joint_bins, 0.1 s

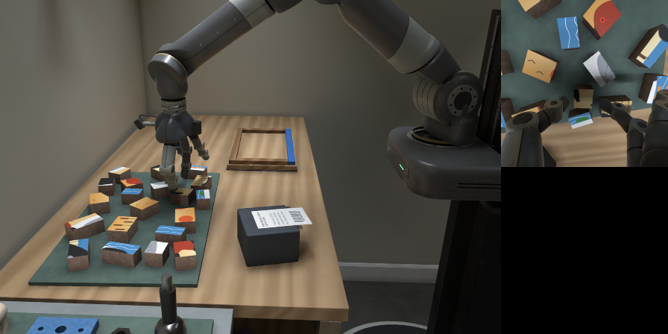R joints -12 44 -16 83 -7 64 77, 692 2 81, 0 -4 -100, -18 -98 4, 51, tips 0 -38 176, 30 122 159, 0 36 178, -30 122 159. Torso joints 765. Base. Camera 457 1046 527, 5 -93 -37, -100 -5 0

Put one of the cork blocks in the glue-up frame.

128 129 128 129 130 125 129 87 128 128 128 128 128 128 128 128 128 128 128 128 128 128 128 128
